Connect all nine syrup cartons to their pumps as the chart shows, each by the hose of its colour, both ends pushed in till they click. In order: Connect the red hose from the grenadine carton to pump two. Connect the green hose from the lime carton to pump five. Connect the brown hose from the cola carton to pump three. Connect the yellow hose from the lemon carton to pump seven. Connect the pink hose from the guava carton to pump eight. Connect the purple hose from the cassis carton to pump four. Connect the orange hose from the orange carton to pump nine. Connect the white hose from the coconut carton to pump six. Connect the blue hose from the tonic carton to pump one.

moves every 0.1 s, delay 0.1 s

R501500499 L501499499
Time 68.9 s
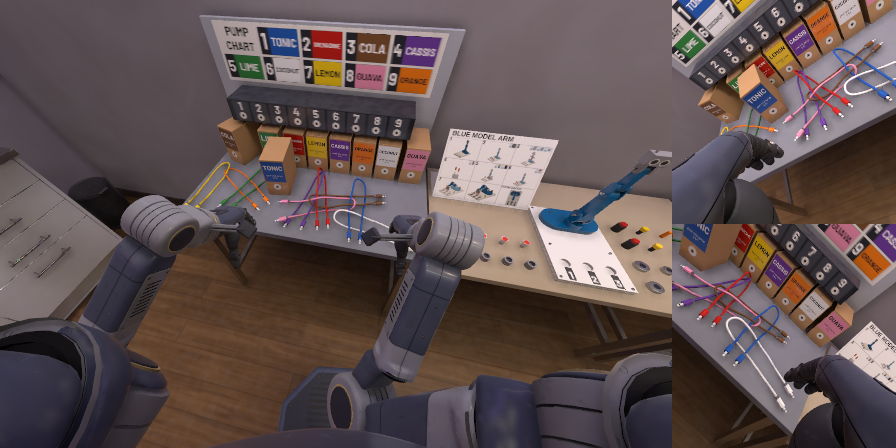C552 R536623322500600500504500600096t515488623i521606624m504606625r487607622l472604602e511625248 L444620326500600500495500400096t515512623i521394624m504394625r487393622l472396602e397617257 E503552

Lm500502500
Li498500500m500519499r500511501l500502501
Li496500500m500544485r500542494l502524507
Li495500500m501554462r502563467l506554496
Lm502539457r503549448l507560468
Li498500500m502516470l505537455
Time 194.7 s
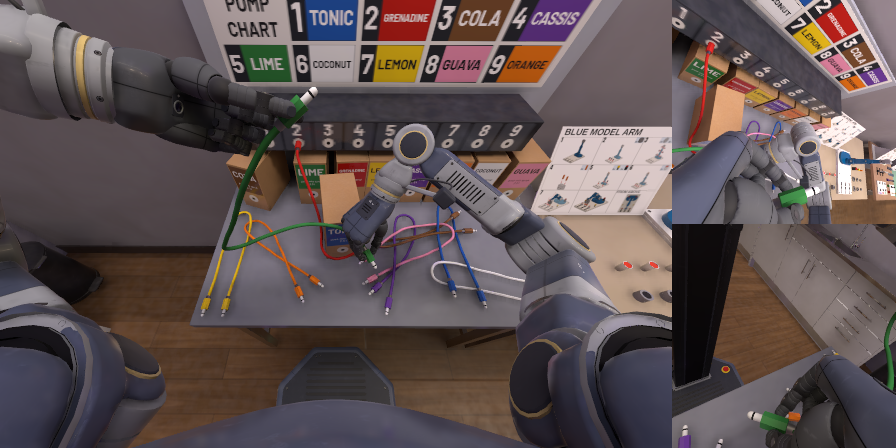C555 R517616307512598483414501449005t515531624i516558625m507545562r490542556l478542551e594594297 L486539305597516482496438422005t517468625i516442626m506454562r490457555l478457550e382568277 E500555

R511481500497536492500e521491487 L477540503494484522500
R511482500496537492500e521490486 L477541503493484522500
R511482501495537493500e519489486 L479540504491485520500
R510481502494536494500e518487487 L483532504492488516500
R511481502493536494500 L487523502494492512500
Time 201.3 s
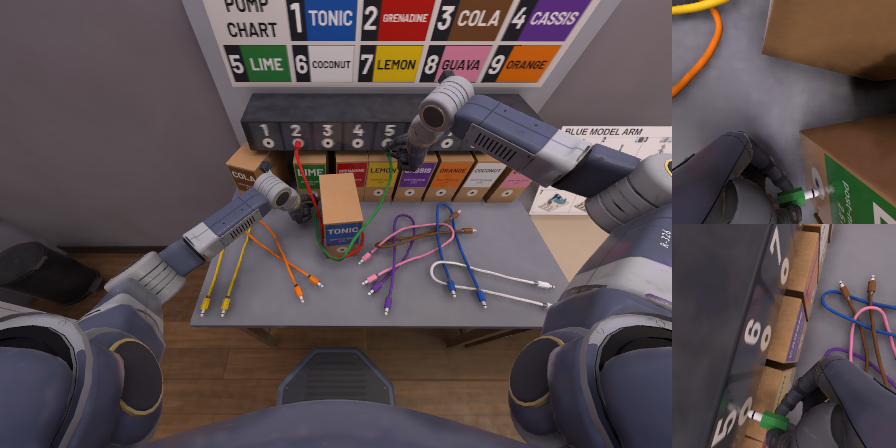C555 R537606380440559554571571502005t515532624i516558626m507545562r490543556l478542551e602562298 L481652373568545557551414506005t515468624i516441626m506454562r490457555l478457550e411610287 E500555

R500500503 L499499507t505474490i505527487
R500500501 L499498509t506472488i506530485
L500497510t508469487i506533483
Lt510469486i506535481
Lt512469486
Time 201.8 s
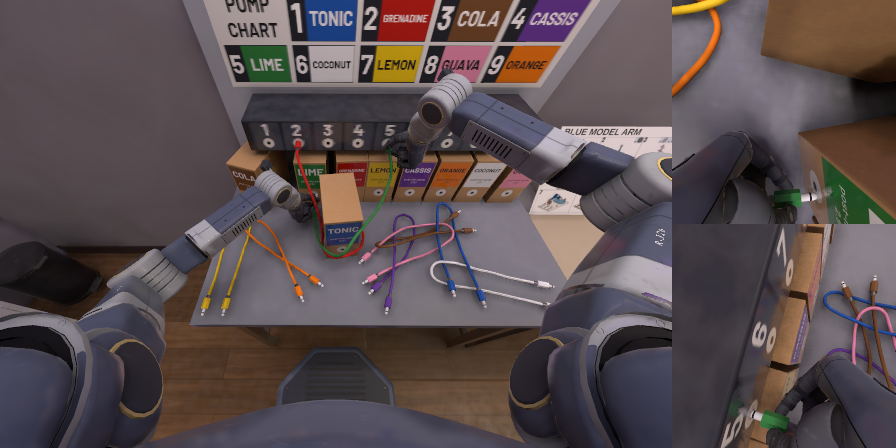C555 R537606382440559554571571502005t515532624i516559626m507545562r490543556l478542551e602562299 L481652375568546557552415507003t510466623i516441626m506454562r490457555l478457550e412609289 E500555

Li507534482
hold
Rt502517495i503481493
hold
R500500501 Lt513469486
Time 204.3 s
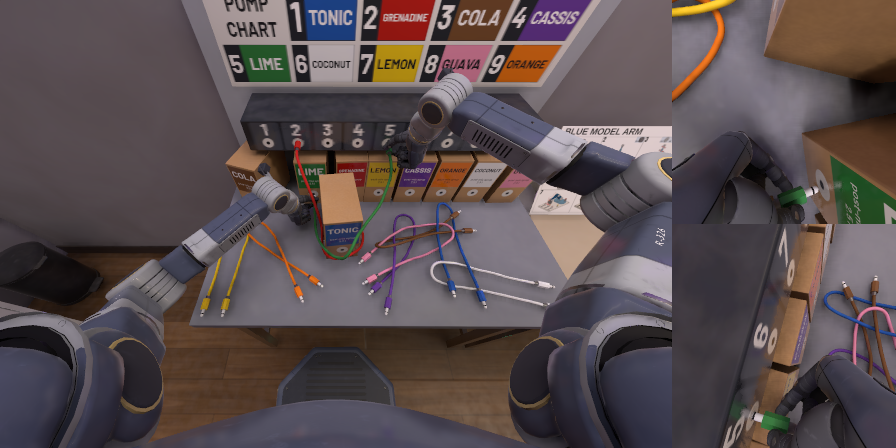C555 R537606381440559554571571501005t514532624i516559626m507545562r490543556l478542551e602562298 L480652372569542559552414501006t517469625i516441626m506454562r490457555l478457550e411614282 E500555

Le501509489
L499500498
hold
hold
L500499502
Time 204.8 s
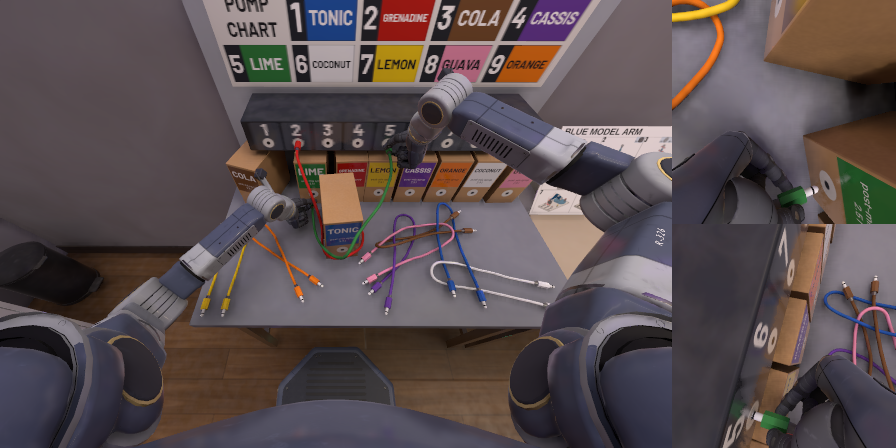C555 R537606382440559554571571501005t515532624i516559626m507545562r490543556l478542551e602562299 L478652370570539559552414495006t517469625i516441626m506454562r490457555l478457550e411618277 E500555

L500499506500501500500
L500500507t499488496
L500500507
L500499506
L499499504
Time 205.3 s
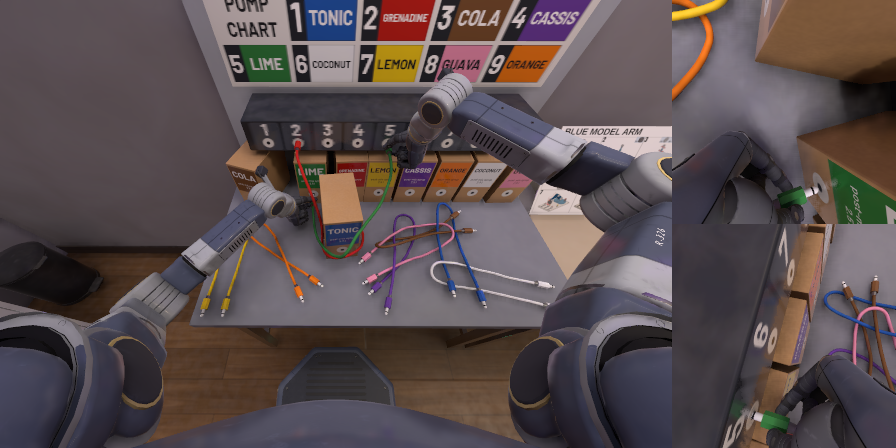C555 R537606382440559554571571501005t515532624i516559626m507545562r490543556l478542551e602562299 L479652373571539559551414495006t517469625i516441626m506454562r490457555l478457550e412617279 E500555

L499499502
hold
hold
hold
Lt500489497
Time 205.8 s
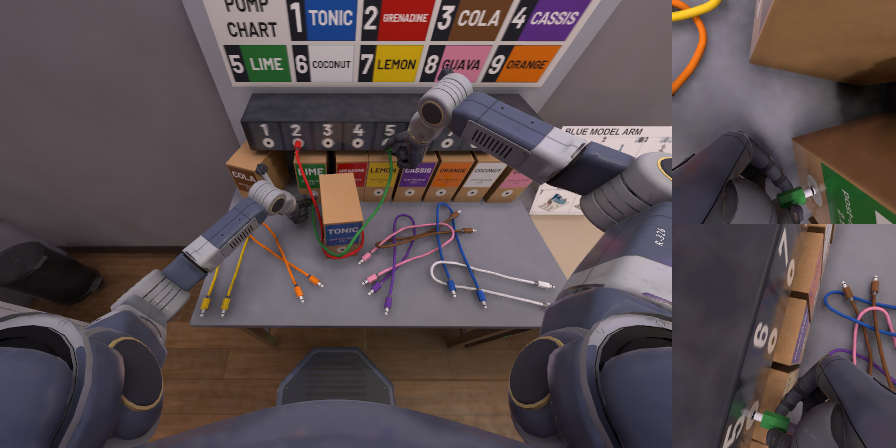C555 R537606382440559554571571501005t515532624i516559626m507545562r490543556l478542551e602562299 L478652374571539559552414495006t516469624i516441626m506454562r490457555l478457550e412616280 E500555

hold
hold
hold
Lt500488496i502514495
Rt503518495i504480492 Lt500488497i502513496
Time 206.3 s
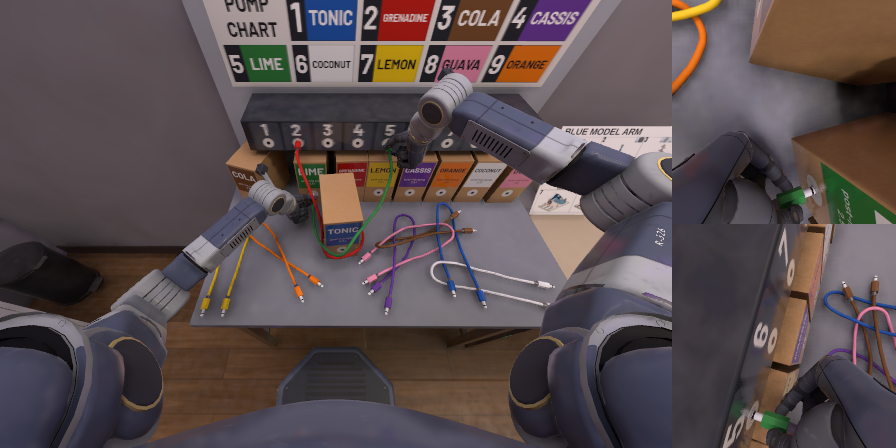C555 R537606382440559554571571501005t515532624i516559626m507545562r490543556l478542551e602562299 L478652374571539559552414494006t516469624i516441626m506454562r490457555l478457550e412616280 E500555

R500499502t504527489i506471485m500500501 L500500501499500500500t501485496i503516494
R500499504499501500500t505530488i506468484 L501499504497499500500i503517494
R499498507497503500500t505530487i505467483 L501498506495497500500t501484495i503518493
R498497510496504500500 L500498508494496500500t502481494i504521492
R498497512496505499500t507531487 L500498511495496500500t503478492i505524490e505488517
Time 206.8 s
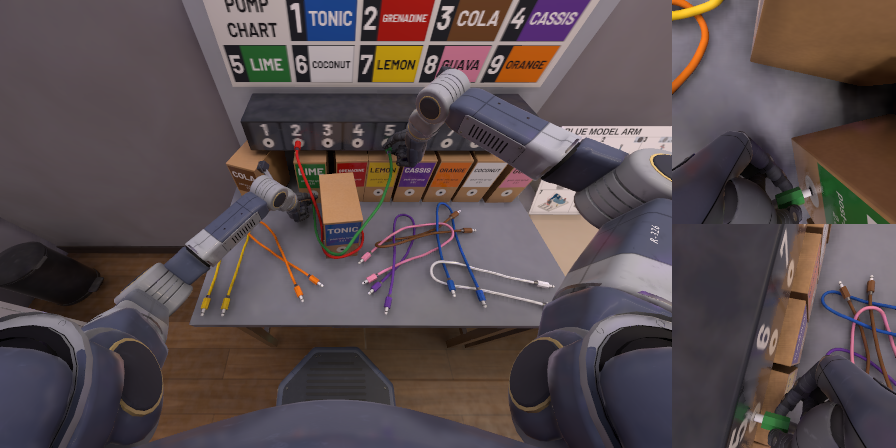C555 R537606384441561553571571497004t514532624i516558626m507545563r490543556l478542551e600562301 L479652376569542558552414501005t515468624i516441626m506454562r490457555l478457550e413615284 E500555

R498497511495506499500 L500497512496496500500t504475490i504527487
R498497513495506500500 L501497512496497500500t506472489i504530485
R497497515496506500500 L501498513496497500500t508470487i507533483
R497498516497505500500t507529487 L501498515496497500500t509470487i507534482
R497498514498504500500 L501497517495496500500t507470487i507533483
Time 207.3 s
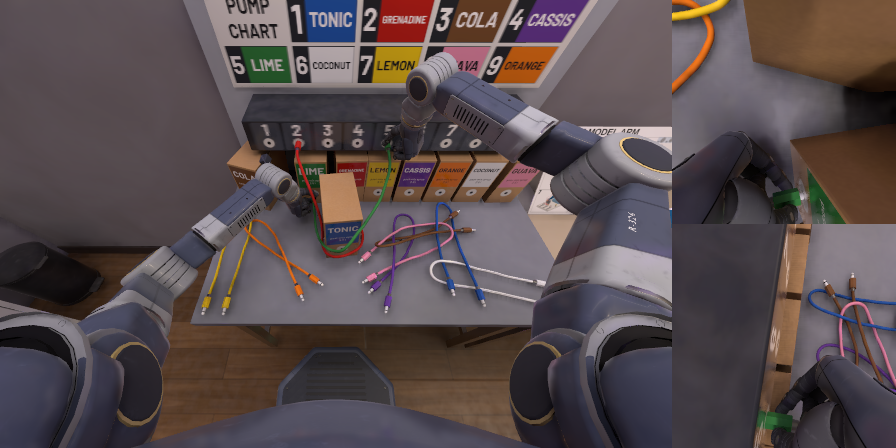C555 R537605388447567552570569483002t510535623i515560626m507545563r490543556l478542551e593560307 L479652380566548558551415512004t511466624i516441626m506454562r490457555l478457550e415611292 E500555

R498498513499503500500 L501497517495496500500
L501497515496497500500
R498499510 L501498512498498500500
L501498510
hold
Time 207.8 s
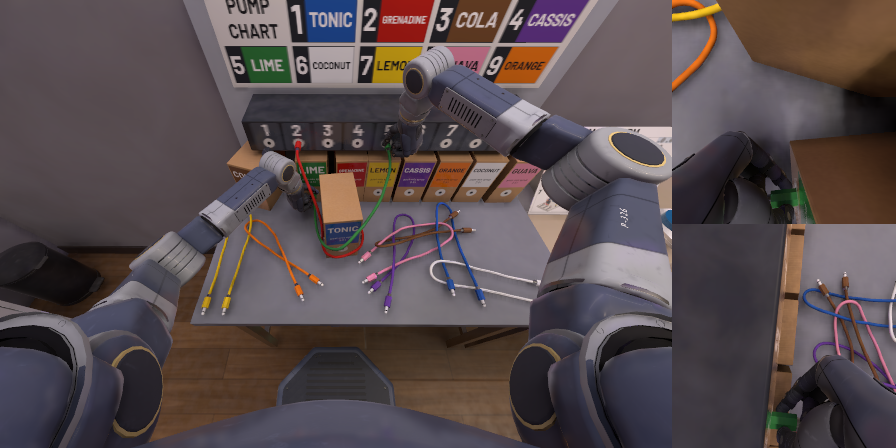C555 R536605389449569552570568478001t506537621i515562627m507545563r490543556l478542551e590559309 L479651384563554556551417522002t508464623i515439626m506454562r490457555l478457550e419606298 E500555

hold
R498500509503499500500t508517494i505475490 L501499508503500499500t506481493i504524490
R499500507504498500500t502504499i501494498 L500499507504501499500t502496499i501506499
R500500504505496501500t500499500i500501500 L498500504506502500500t500502500i498499500
R502500500505495501500t500497500i500501500e511498493 L495499504508503500500t497503500i494498500
R505497495504496500500t501496500i500502500 L494498497506503500500t500503500i499497499e489505490
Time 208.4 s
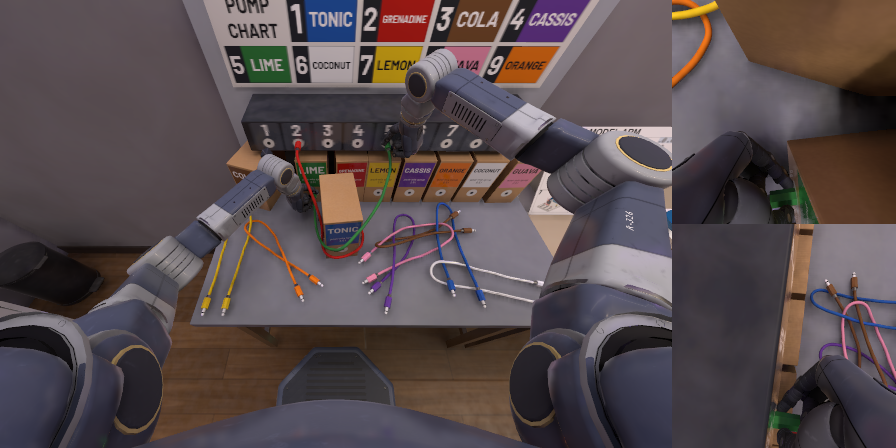C555 R536604388446566553570570484004t505536621i515564627m507545563r490543556l478542551e592560307 L479651382564550558551416517005t508466623i517438627m506454562r490457555l478457550e418607294 E500555

R508492490t502495500i500506499m500500501r500500501l500500501 L490493492504502500500t501504500i498494499m500500501r500500501l500501501
R512487484t506485502i500512499m500498504r500499502l500498504 L488488484t505514501i499485499m500501505r500501504l501502504
R515484477501499500500t506486503m500499503r500498506l500499503 L488485475t505513501i499488499m500502507r500503505l501503504
R517482471501497499500t506490502m499499507r500499504l501498505 L488478468501501501500t505509501i500493500m500502508r500502506l500501503
R517484467500493498500i500501500m499500506l501500503 L490473462501503501500i500499500m500501507r500500504l500500502e481503479
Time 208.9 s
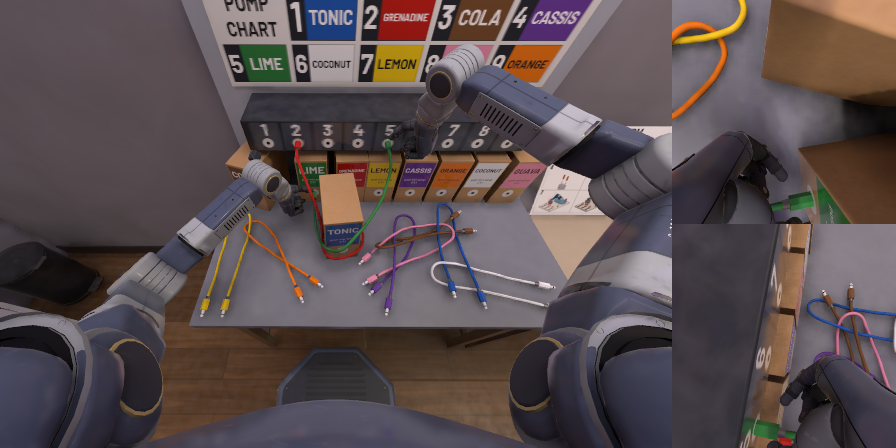C555 R543599380445564553571570489024t511520624i515575626m507544567r490541560l478540554e600556299 L473645374566547558551415511025t512480624i515424625m506456568r490459560l478460554e411611286 E500555

R512489466501485496500t502499500m499500506r500498503l500500503 L492469461502507501500i500501500r500500504l500500502e480499481
R507495467503477493500m500500503r500498503l500500502 L492466463503510502500t501500500r500500502e481496484
R503500469504471492500t501500500m500500502r500499503 L493464464503511503500r500500502l500500502e482494486
R501502470504468492500l501500501 L493463465503512503500r500500502e483492488
R500503469506467492500r500501502l501500501 L493463465504512503500l501500502e483490489
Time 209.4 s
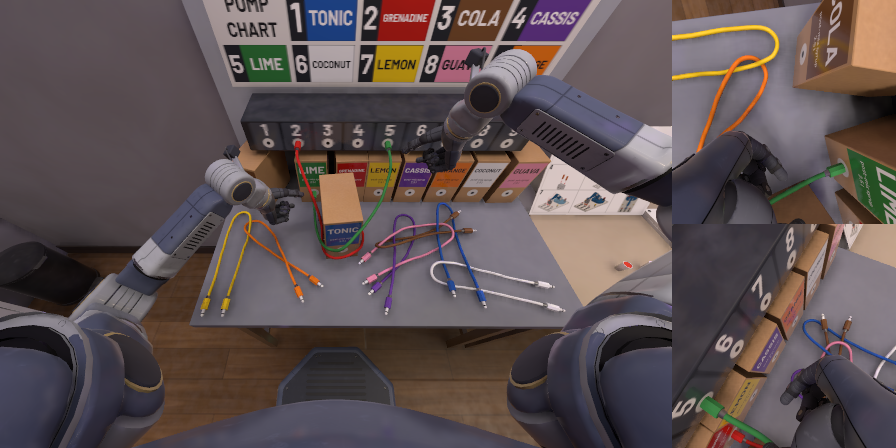C555 R547596362436569533576561521026t514519624i515576626m506543574r490540565l478540558e613555286 L469627354572547550555417499026t514482624i515424625m506457574r490460565l478460557e401611276 E500555

R500503469507467492500 L494463464504512503500m500500501e483489491
R500503468508467493500l500499501 L494462464503513503500e485487494
R499502468509466494500 L494464466503513504500l500501501e486485496
R499502469509466496500 L498471469503516507500e487480503
R499503469509467497500 L503479473503519512500
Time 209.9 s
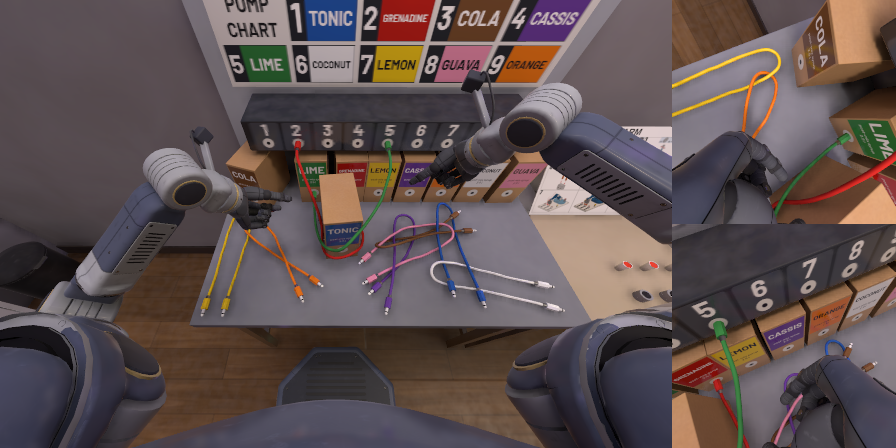C555 R547598344434575502553545572026t515519624i515576626m506543574r490540566l479539560e622561271 L466608335579550536559422480026t514482624i515424625m506457574r490460566l479461559e392604271 E500555

R500504469510467498500 L508489478503521517500
R499505469511466499500 L513496482503523520500e498466528
R499507469511467500500 L515500484504525521500e497455528
R499508469510468502500 L514501485506525521500e500456526
R499509469510467503500 L514501484508525520500
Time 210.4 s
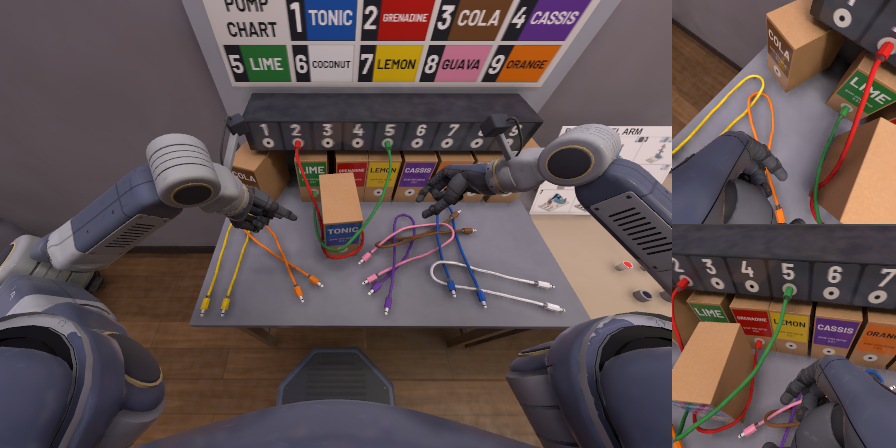C555 R547601325443579476494525597026t515519624i515576626m506543574r490540566l478539560e625579252 L472605322564577507567450445026t514482624i515424625m506457574r490460566l478461559e389582285 E500555

R499511469510466504500 L514501483510526519500
R499512468510465506500e491529487 L514502484512526518500
R499512468509465507500 L514503483512527517500
R499510471508468506500 L514502483513527516500e513477517
R498508475506474506500 L512502484513525514500e512478514
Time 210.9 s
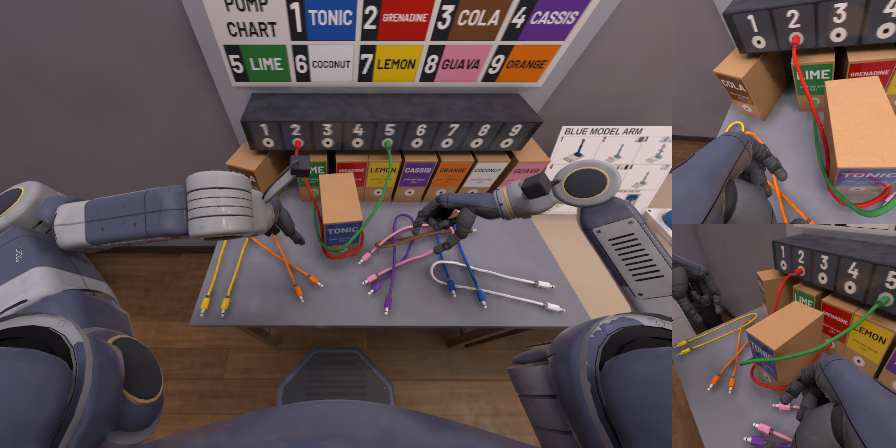C555 R547608307456579457435505576026t515519624i515576626m506543574r490540566l478539560e620595245 L479608313535594501540486409026t514482624i515424625m506457574r490460566l478461559e396569296 E500555

R499506484503483504500 L509502487510519510500
R499503491501491501500 L506501491507512505500
R499501496501497500500 L502500495503506502500
L500500498501502501500
R500499500500500500500
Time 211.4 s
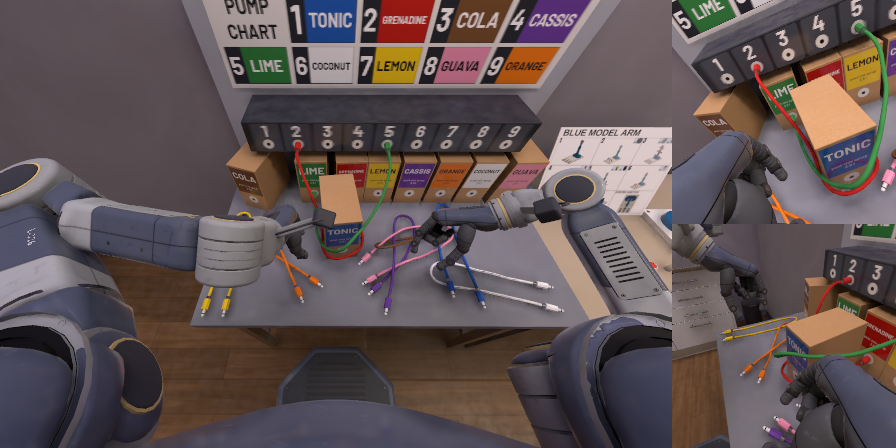C555 R547611303460579453423500564026t515519624i515576626m506543574r490540566l479539560e618598245 L482609310525597505521500402026t514482624i515424625m506457574r490460566l478461559e399566300 E500555

hold
hold
hold
hold
R498499498
R498499497
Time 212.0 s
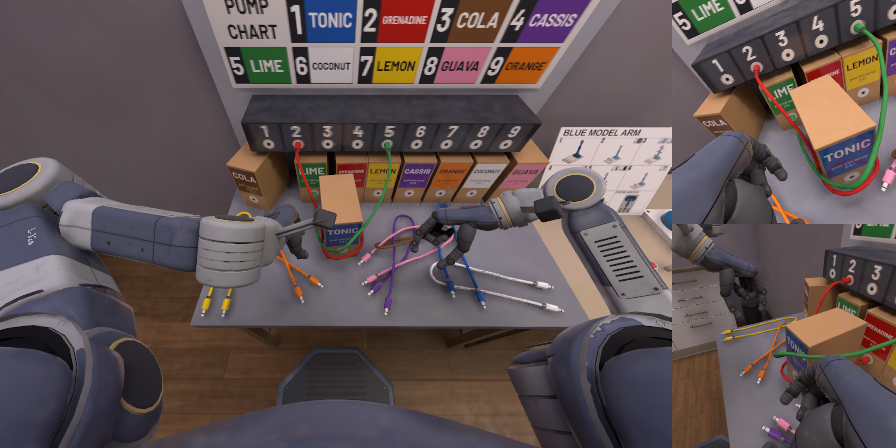C555 R547610303460579453423500564026t515519624i515576626m506543574r490540566l479539560e618598245 L482609310525597506521500402026t514482624i515424625m506457574r490460566l478461559e399566300 E500555

hold
hold
hold
B500497500
B500488500
B500476500
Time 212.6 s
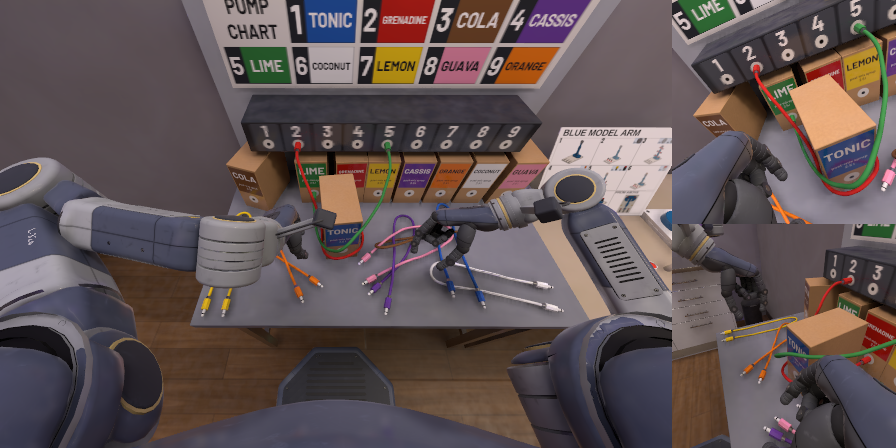C555 R547610302460579453423500564026t515519624i515576626m506543574r490540566l479539560e619598245 L482609310525597506521500402026t514482624i515424625m506457574r490460566l478461559e400566300 E500555

B500464500
B500454500
B500447500
B500443500
B500441500
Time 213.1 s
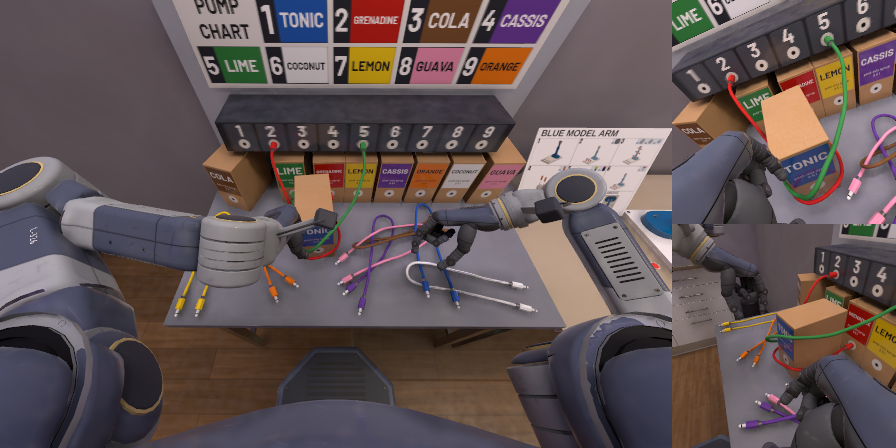C555 R547610302460579453423500564026t515519624i515576626m506543574r490540566l479539560e619598245 L482609310525597506521500402026t514482624i515424625m506457574r490460566l478461559e400566300 E500555

B500443500
B500448500
B500456500
B500465500
B500477500
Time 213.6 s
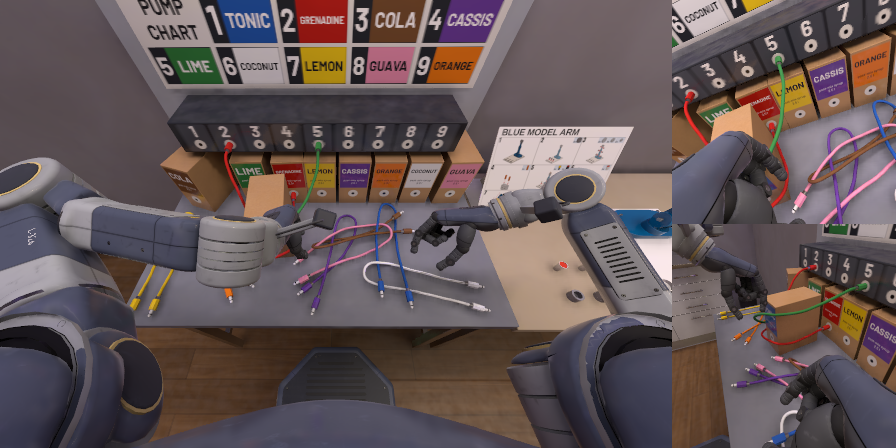C555 R546610303460579453423500564026t515519624i515576626m506543574r490540566l479539560e617598245 L481609310525597506521500402026t514482624i515424625m506457574r490460566l478461559e398566300 E500555

B500490500
hold
hold
hold
hold
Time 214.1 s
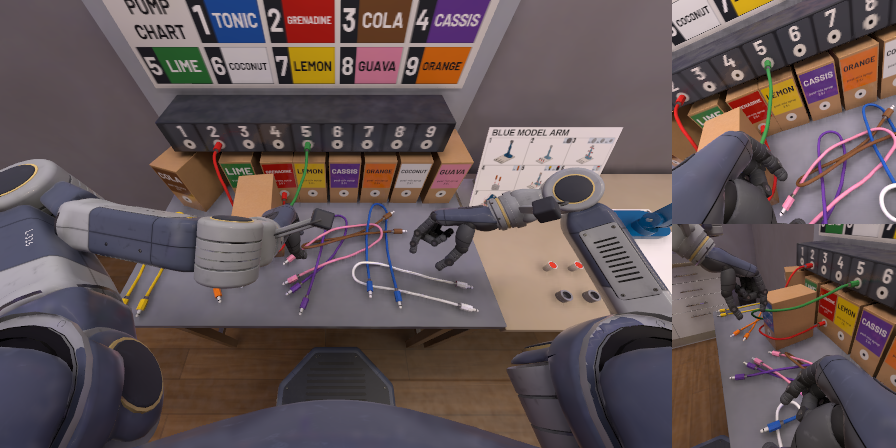C555 R547610302461579453423500564026t515519624i515576626m506543574r490540566l479539560e619598246 L481609310525597506521500402026t514482624i515424625m506457574r490460566l478461559e399566299 E500555

hold
hold
hold
hold
L502505503500499499500t500496500i500505500
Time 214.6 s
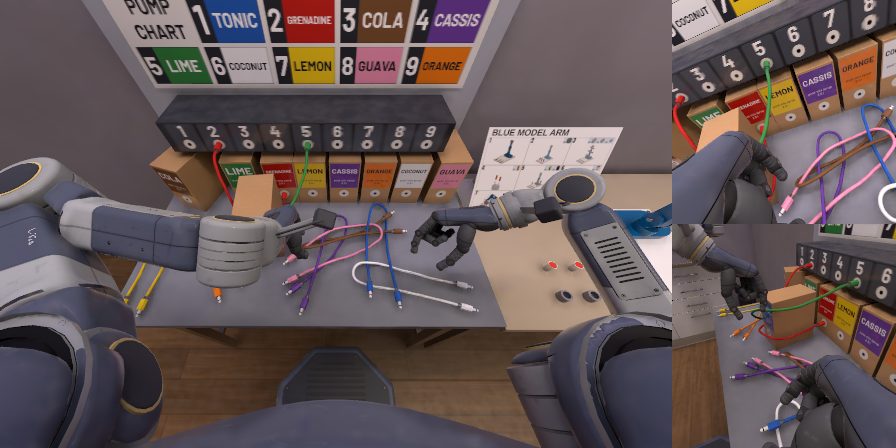C555 R547610302460579453423500564026t515519624i515576626m506543574r490540566l479539560e618598245 L482609310525597506521500402026t514482624i515424625m506457574r490460566l478461559e399566300 E500555

L507512508501497498500
L512522516501495497500t500496500i500505500
L516530522501493496500t500496500i500504500
L518535525501492496500t500499500e517520509
L517536526501492496500t501488498i501513497m500500498r500500498l501499499e516520507
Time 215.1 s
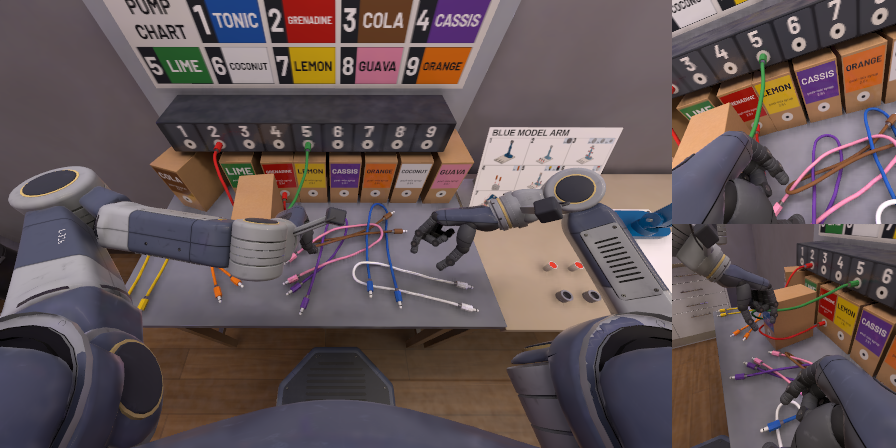C555 R547610303460579453423500564026t515519624i515576626m506543574r490540566l479539560e618598245 L487618317529595508528500404018t515477624i515430625m506457574r490460566l478461559e404572302 E500555

L512538527501495497500t501496499i501505499m500499500r500500499l501500500e510519502
L507540526501497498500t501487497i502512497m500500498r500500498l500500499e506517499
L504540525t499505501i499493501m500500501r500500501l500500501e504516498
L502537524i499492502e504514498
L501528518e503511498
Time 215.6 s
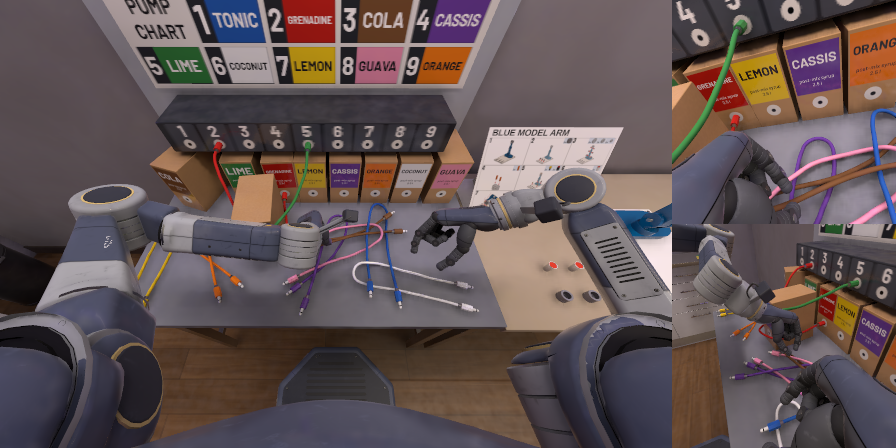C555 R547610302460579453423500564026t515519624i515576626m506543574r490540566l479539560e618598245 L493640332532594512536500407003t516467622i516441623m506457573r490460565l479461559e409582304 E500555

L500517511t500503501e502508498
L500508505e501502500
Le501501500
hold
hold
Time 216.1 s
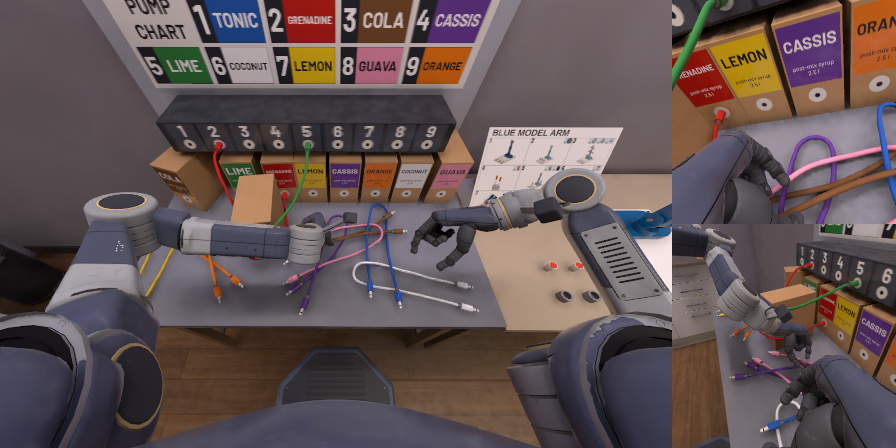C555 R547610302460579453423500564026t515519624i515576626m506543574r490540566l479539560e618598245 L494649338532594512536500407016t515475625i515432626m506457574r490460566l479461560e410586303 E500555

hold
L499505499
L500511499
L500516499
L500519500e503508499
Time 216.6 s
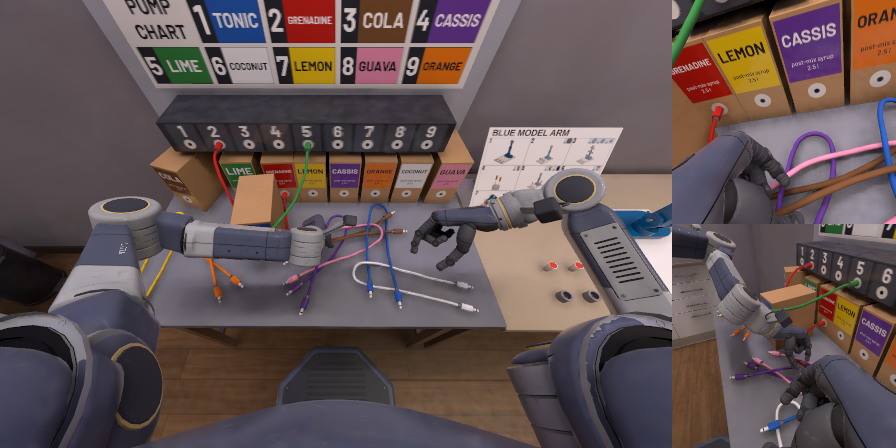C555 R547610302460579453423500564026t515519624i515576626m506543574r490540566l479539560e618598245 L494653338532594512536500407016t515475625i515432626m506457574r490460566l479461560e411588302 E500555

L500518499e503507499
L499513499e502505499
L499507499
hold
hold
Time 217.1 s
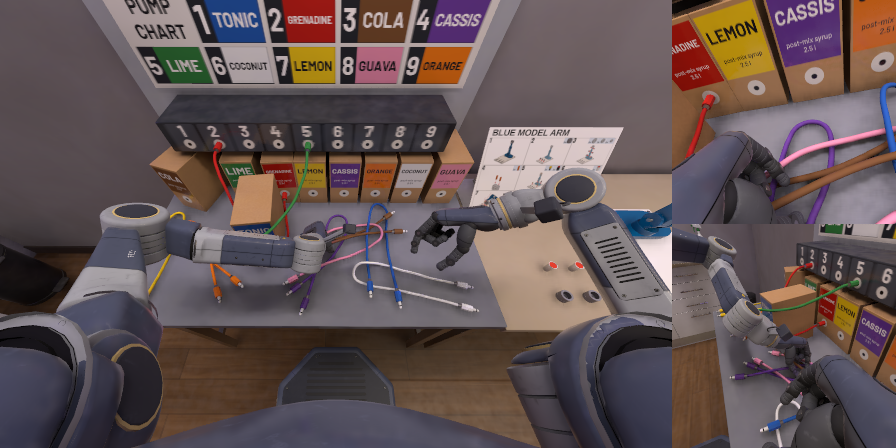C555 R547610302460579453423500564026t515519624i515576626m506543574r490540566l479539560e618598245 L494659338532594512536500407016t515475625i515432626m506457574r490460566l479461560e412590302 E500555

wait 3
L499499500
hold
L499499500
hold
hold
Lt501494500i500505500
hold
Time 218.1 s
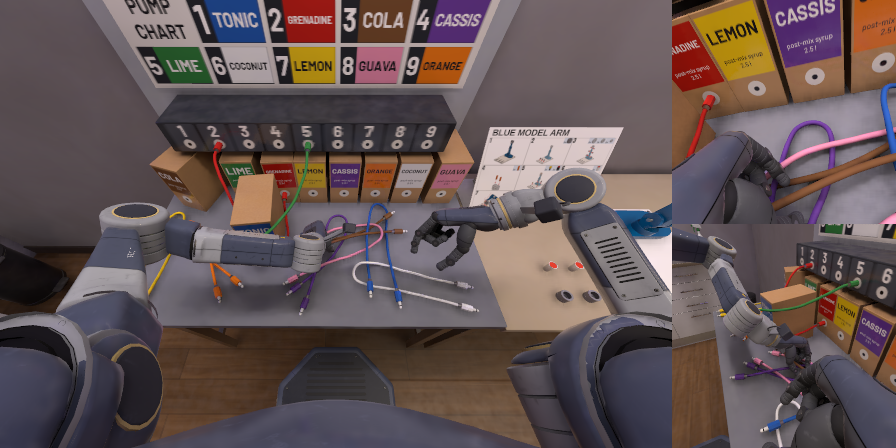C555 R547610302460579453423500564026t515519624i515576626m506543574r490540566l479539560e618598245 L494659338532594512536500407016t515475625i515432626m506457574r490460566l479461560e412590302 E500555

Lt500494500i500506500
Lt500495500i500506500
Lt499495500i500506500
Lt500495500i501506500
Lt500495500i501506500
